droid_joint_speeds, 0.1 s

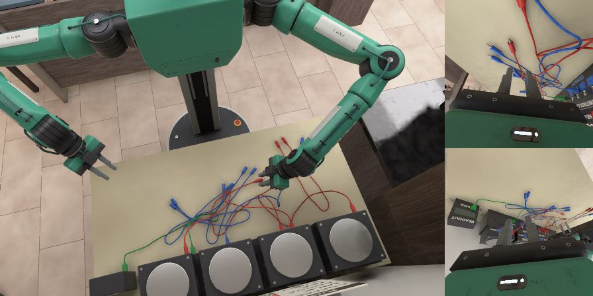R joints 76 95 -81 135 90 -55 -7, 425 -351 259, 35 36 -87, -72 69 0, 26. L joints 78 47 -105 103 104 -50 -60, 520 142 86, -12 -50 -86, 97 -25 1, 26. Torso joints 757. Base. Camera 801 -32 1098, -40 5 -91, 23 97 -4

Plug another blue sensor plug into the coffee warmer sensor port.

[0.00, 0.00, 0.00, 0.00, 0.00, 0.00, 0.00, 0.76, -0.06, 0.12, 0.09, -0.07, 0.22, -0.59, -1.13, 0.77, 0.000, 0.000, 0.000, 0.00]
